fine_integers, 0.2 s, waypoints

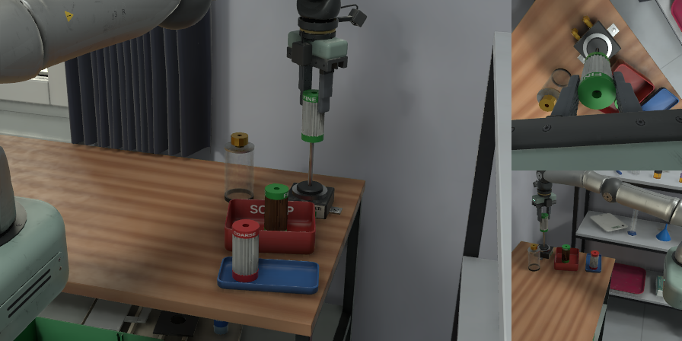R 743 -238 912, 1 0 -100, -60 -80 -1, 40. Base. Camera -535 -497 1336, 88 25 -40, 28 -96 2
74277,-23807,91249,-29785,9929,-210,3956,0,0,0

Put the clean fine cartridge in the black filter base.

74230,-23892,86649,-29769,9968,-40,0,-3,2,0
